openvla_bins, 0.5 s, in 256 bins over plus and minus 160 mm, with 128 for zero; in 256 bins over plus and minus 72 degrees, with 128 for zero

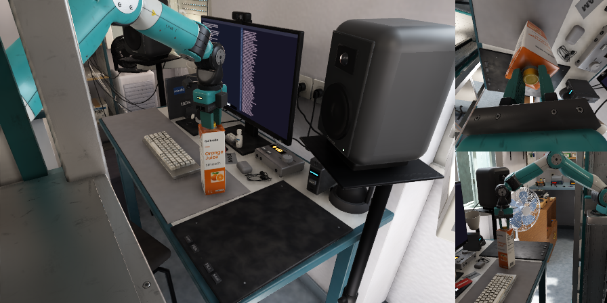R -48 -87 872, 0 87 49, 55 -41 73, 26. Camera 594, 0 -87 -49

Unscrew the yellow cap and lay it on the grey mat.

128 128 128 128 43 81 1
